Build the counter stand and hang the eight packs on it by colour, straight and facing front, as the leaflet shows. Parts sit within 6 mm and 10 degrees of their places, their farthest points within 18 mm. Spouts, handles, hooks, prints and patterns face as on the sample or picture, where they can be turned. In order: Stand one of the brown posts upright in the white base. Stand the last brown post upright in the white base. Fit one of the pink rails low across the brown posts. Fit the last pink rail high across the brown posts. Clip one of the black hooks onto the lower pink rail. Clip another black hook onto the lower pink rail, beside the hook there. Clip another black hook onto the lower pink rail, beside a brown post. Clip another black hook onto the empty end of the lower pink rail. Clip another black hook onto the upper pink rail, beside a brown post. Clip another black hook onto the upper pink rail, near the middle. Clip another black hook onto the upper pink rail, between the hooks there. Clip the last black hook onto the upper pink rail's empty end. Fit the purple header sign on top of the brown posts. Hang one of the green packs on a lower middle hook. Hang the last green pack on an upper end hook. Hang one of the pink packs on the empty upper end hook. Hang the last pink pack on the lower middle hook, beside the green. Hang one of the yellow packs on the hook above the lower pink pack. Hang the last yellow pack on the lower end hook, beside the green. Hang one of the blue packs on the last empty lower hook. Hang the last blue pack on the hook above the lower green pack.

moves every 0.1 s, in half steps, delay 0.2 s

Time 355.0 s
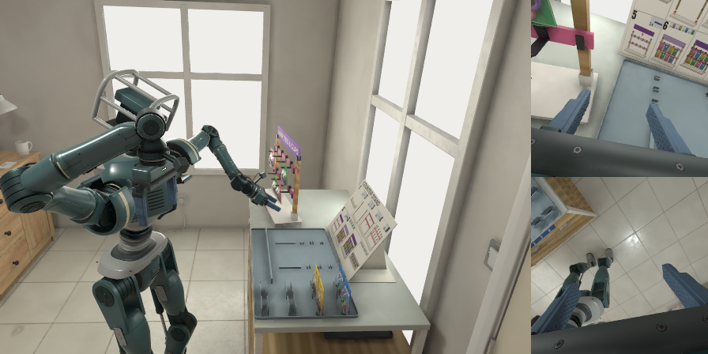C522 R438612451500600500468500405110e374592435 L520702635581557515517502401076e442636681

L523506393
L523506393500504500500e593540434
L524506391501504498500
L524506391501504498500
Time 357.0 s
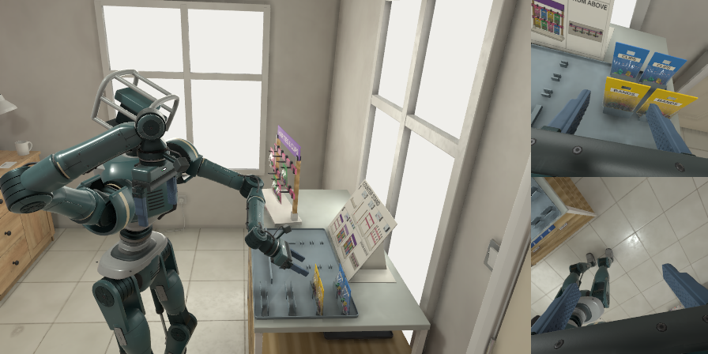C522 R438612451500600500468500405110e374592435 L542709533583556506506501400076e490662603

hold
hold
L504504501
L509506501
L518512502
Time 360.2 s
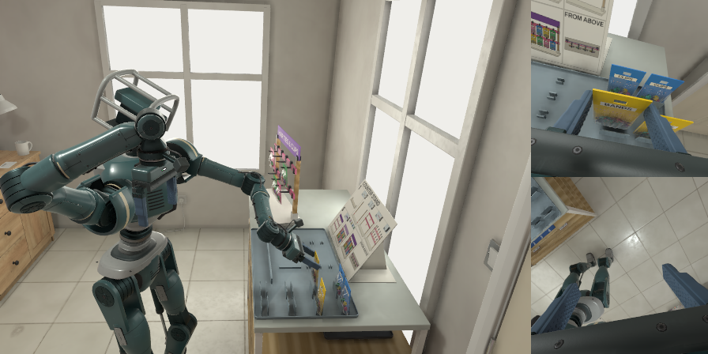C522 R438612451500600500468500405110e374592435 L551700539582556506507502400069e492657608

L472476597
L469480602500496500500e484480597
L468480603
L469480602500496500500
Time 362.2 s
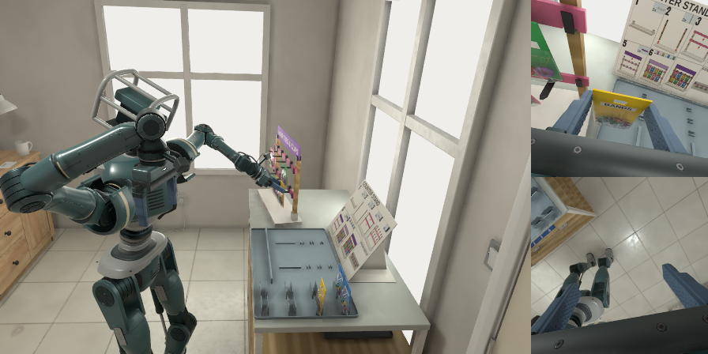C522 R438612451500600500468500405110e374592435 L522678645580557516518501402069e422630685

L458478597e402468486
L458478597500496500500e413462479
L461478596e425458475
L465478597500496500500e441450473
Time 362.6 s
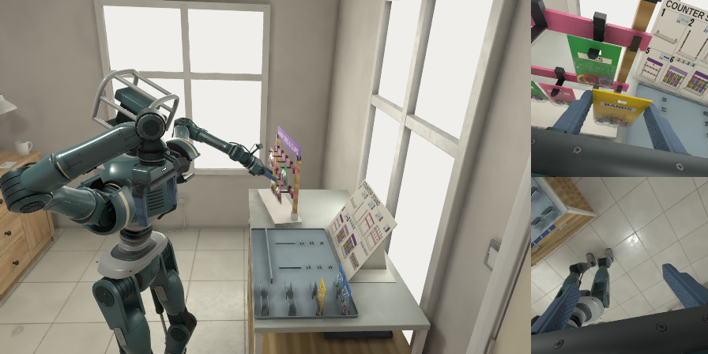C522 R438612451500600500468500405110e374592435 L512673666580558517520501402069e401622682

L471480596e463442473
L487482585e492446480
L505486568500498500500e514456490
L523494549e531474501
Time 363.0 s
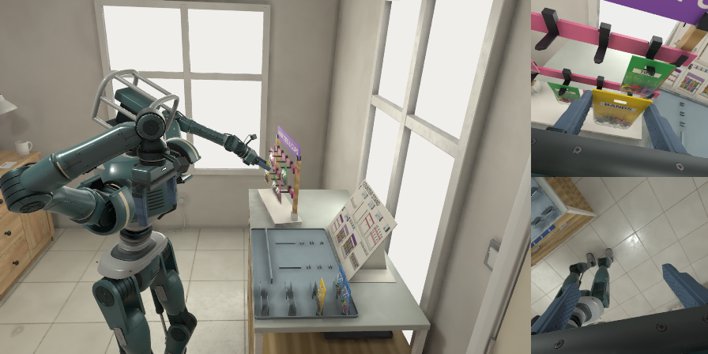C522 R438612451500600500468500405110e374592435 L507669686580558519522501402069e393611677

L532500528
L529502514
L520500506
L509498504
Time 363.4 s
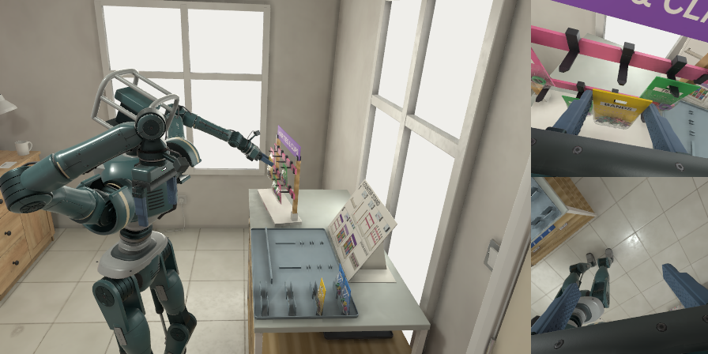C522 R438612451500600500468500405110e373592435 L512668693579558519523501403069e399607678

hold
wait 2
L503502499
L506502502
L512502503
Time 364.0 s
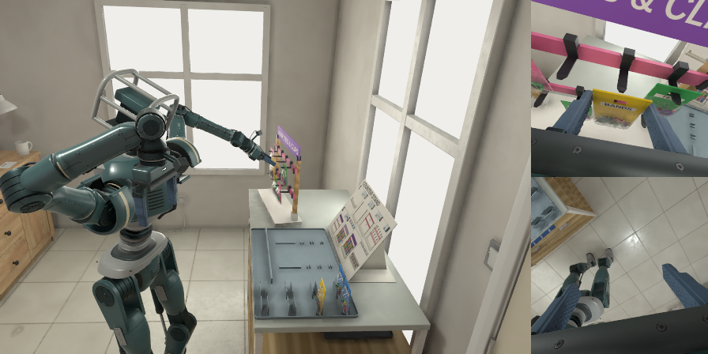C522 R438612451500600500468500405110e373592435 L513668694579558519523501403069e401607678

L517502504
L520502506502500501500
L520504506
L518504505
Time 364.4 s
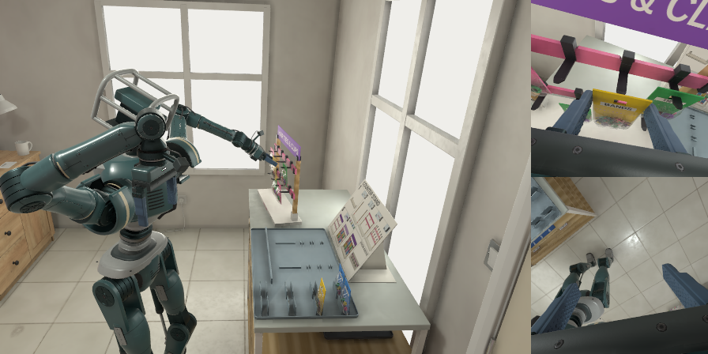C522 R438612451500600500468500405110e373592435 L516668694579558519523501403069e404608679

L515506503
L511504502
L506504502
hold
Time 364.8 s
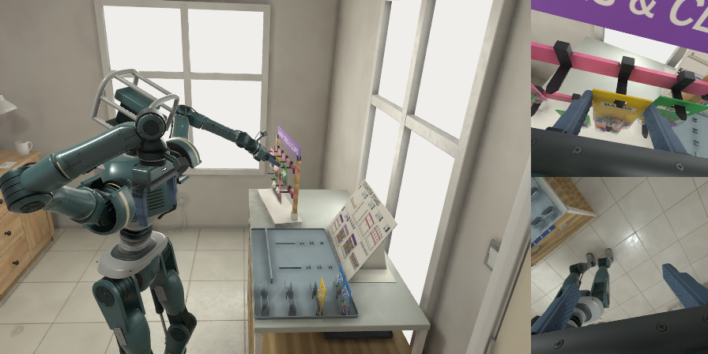C522 R438612451500600500468500405110e373592435 L520669695579558520523502403069e407609680

hold
hold
L500500500500500500510
L500500500500500500505
hold
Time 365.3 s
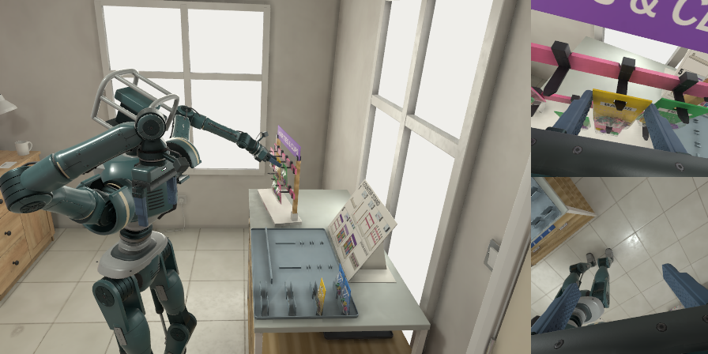C522 R438612451500600500468500405110e373592435 L520670695579558520523502403069e408609680

hold
L494498498
L483498496
L482498495
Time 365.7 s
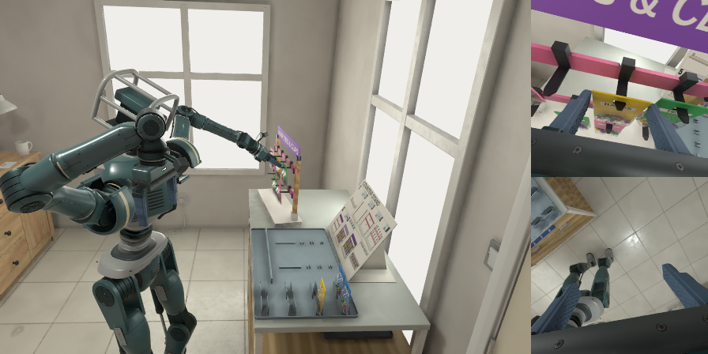C522 R438612451500600500468500405110e373592435 L520670695579558520523502403074e407609680

L489498498
hold
hold
hold
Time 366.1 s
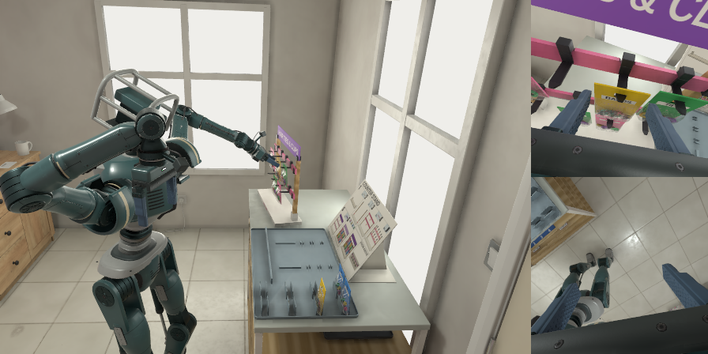C522 R438612451500600500468500405110e373592435 L517669695579558520523502403074e405608679

hold
L500500500500500500482
hold
L502500501
hold
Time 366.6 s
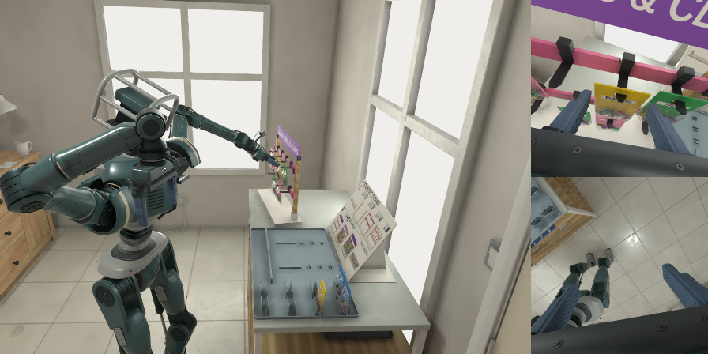C522 R438612451500600500468500405110e373592435 L517669695579558520523502403067e405608679

hold
hold
L503500499
L507502500e505508503
L512502503e509508504
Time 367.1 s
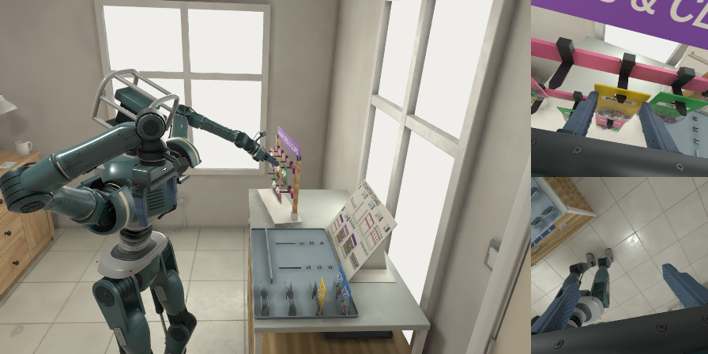C522 R438612451500600500468500405110e373592435 L518669695579558520523502403056e405608680

L514502504e512504503
L509500504e511502502
L504500501e504502501
Le502502501
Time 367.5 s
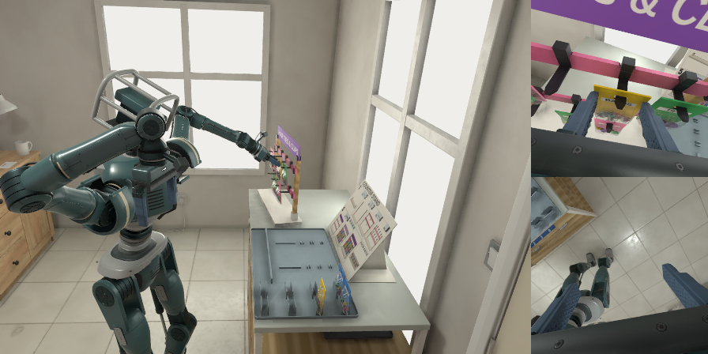C522 R438612451500600500468500405110e373592435 L520670695579558520523502403056e407610680

hold
hold
hold
hold
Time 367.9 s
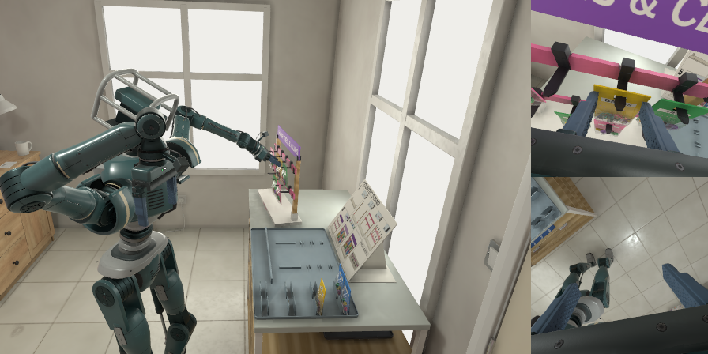C522 R438612451500600500468500405110e373592435 L520670695579558520523502403056e408610680

hold
hold
L496496499
L489492498
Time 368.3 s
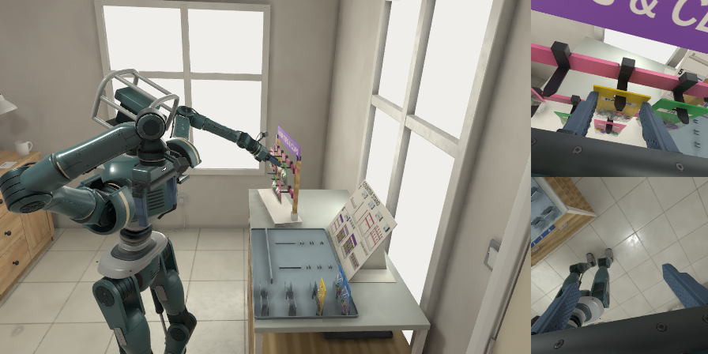C522 R438612451500600500468500405110e373592435 L520670695579558520523502403056e408610680

L477490495
L465488491500500500522
L446484488
L433482485e440470470
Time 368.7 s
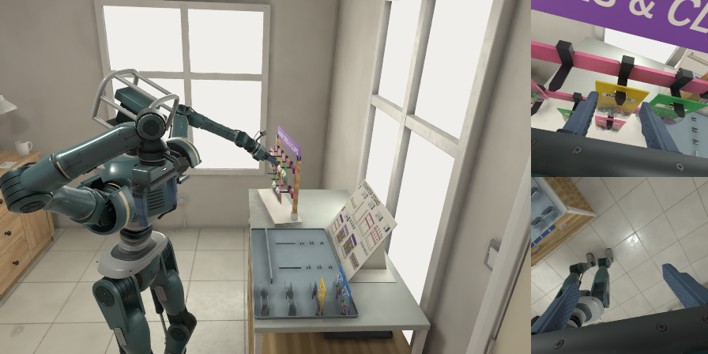C522 R438612451500600500468500405110e373592435 L516668694579558520523502403060e403607679

L432484484e440472468
L439488484e448472466
L457492489e465476473
L474496492e480482482
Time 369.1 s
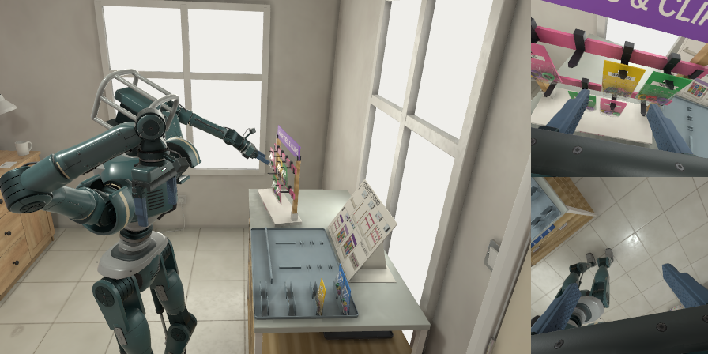C522 R438612451500600500468500405110e374592435 L502664691579558520523502403078e391601672

L489498498e494490491
Le499496497
L500500500
hold
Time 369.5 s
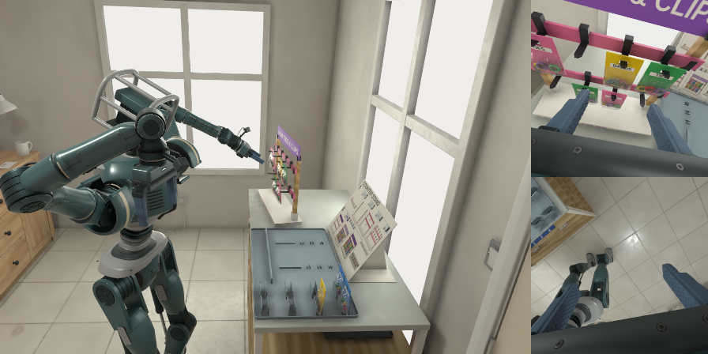C522 R438612451500600500468500405110e374592435 L499664690579558520523502403078e388599670

B502500500
B510497500
B523493500
B535490500
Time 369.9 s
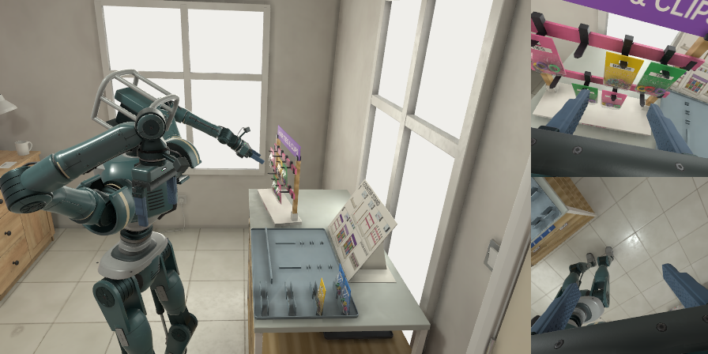C522 R439612450500600500468500405110e375592434 L499663689579558519523502403078e389599669

B537490500
B529492500
hold
L494500506498500499500
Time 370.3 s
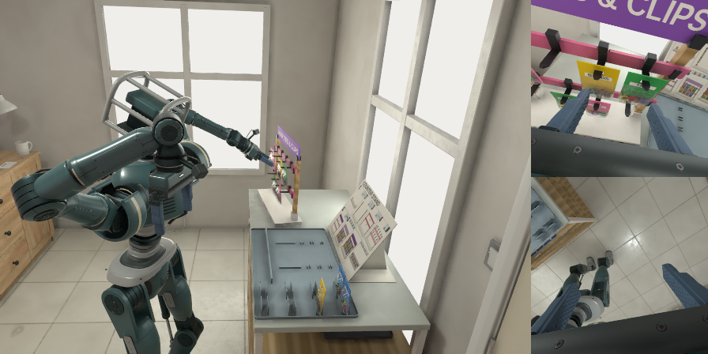C522 R452613441499600500468500405110e387592426 L513664680579558520523502403078e401599661

hold
L499500502
hold
hold
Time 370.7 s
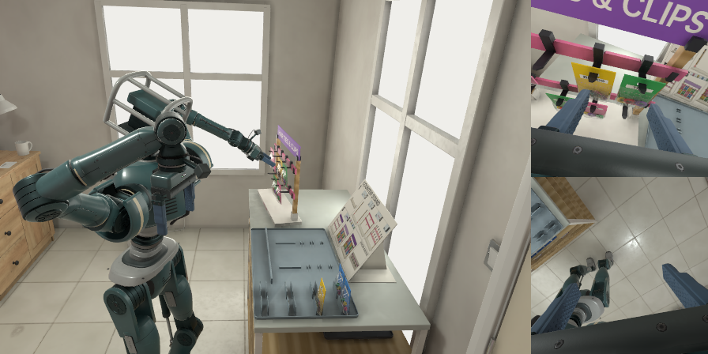C522 R451612442500600500468500405110e387592426 L512664681579558519523501403078e402599661

hold
hold
hold
L501500498500500500504
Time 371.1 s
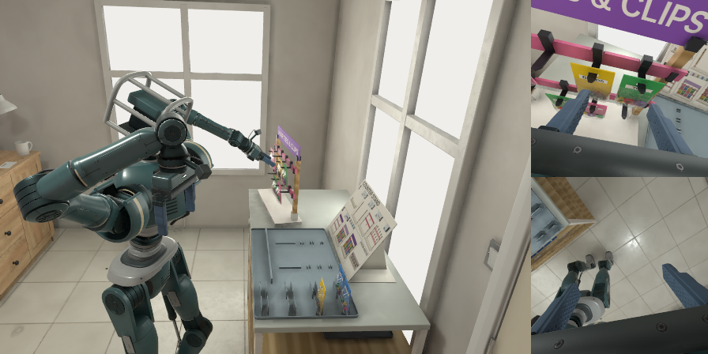C522 R451612442500600500468500405110e387592426 L512663681579558519523501403078e402598660

L502504489
L505508474
L512514453500502500500
L518520433500502500496
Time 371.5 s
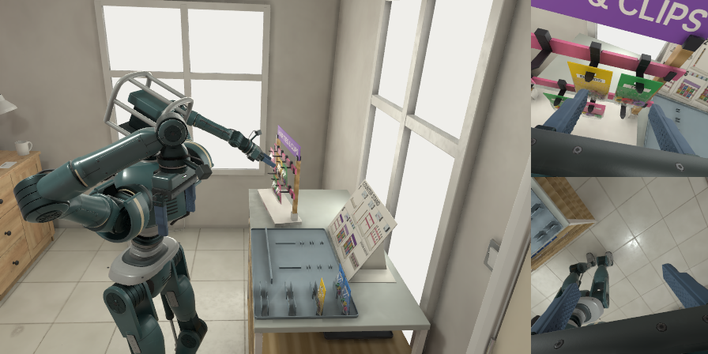C522 R451612442500600500468500405110e387592426 L513664678579558519523501403082e401602662

L530528417500502500500e520580539
L542532410500504500500e546578542
L553532413e576568540
L559534414500502500500e596556536
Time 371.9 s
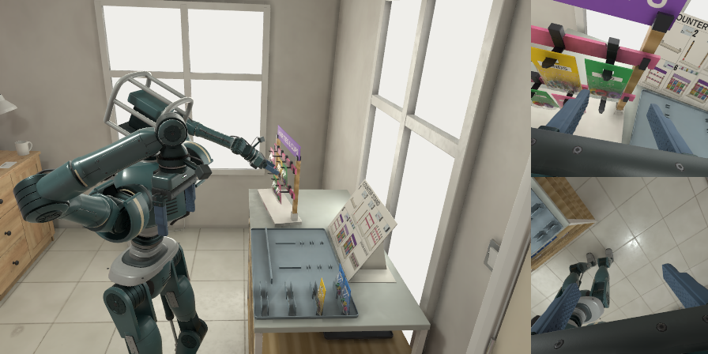C522 R451612442500600500468500405110e387592426 L519670662580558518521501402078e405618670

L558536411500504500500e606546529
L555536412e609540519
L549534408500502500500
L541534405500502500500
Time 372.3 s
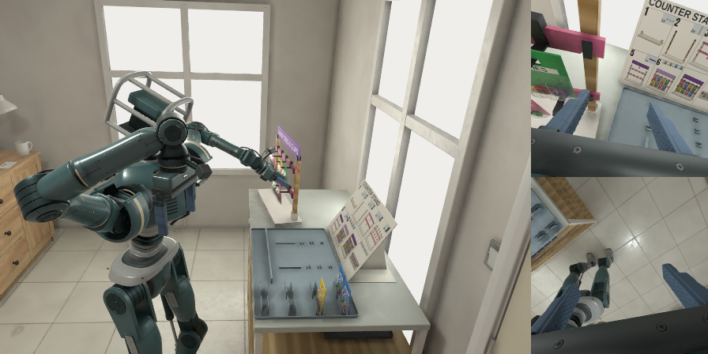C522 R451612442500600500468500405110e387592426 L531677643580558516519502402078e427629676

L533532399
L525530397500504500500
L515528393
L508526393
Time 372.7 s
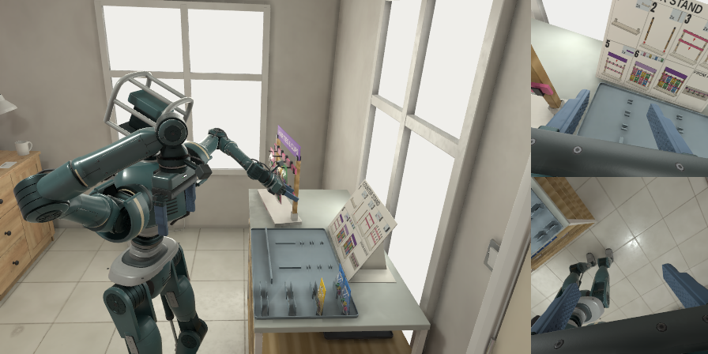C522 R451612442500600500468500405110e387592426 L538684622581557515517502401078e452635673

L499524392500502500500
L494520393500504500500
L486518393e594532430
L480518391500504500500e590530421
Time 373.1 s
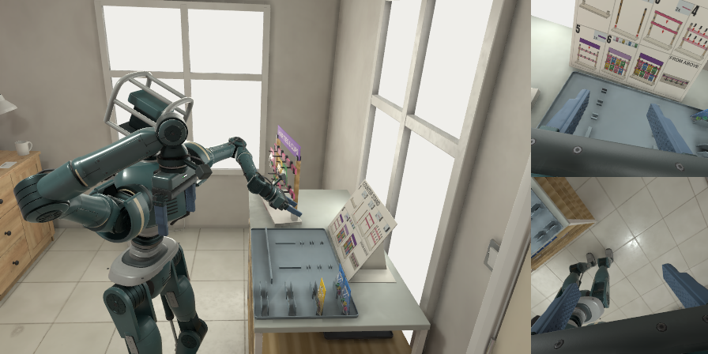C522 R451612442500600500468500405110e387592426 L539689599581557513515502401078e474642662

L481516390e585532410
L483518391500504500500e575534403
L490520391
L498522394500504500500
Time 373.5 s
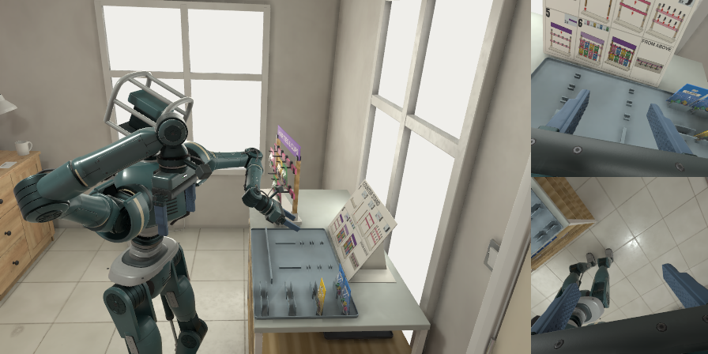C522 R451612442500600500468500405110e387592426 L535693576582557512513502401078e492649643

L507524395498504499500
L513528393498504499500
L518528392500504500500
L520528393500504500500
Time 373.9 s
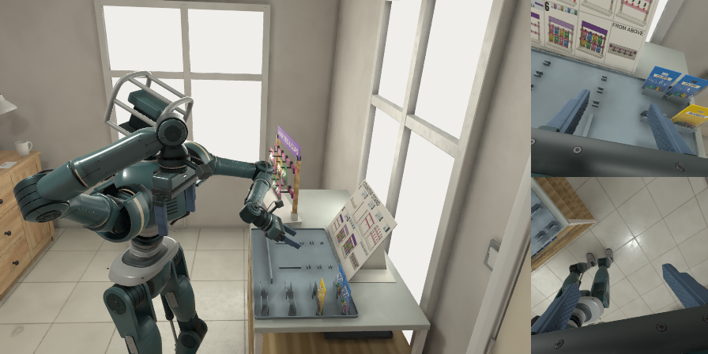C522 R451612442500600500468500405110e387592426 L536698553582556510511501401078e502656621

L518526397500504500500
L517526401
L517524408500504500500
L517522416
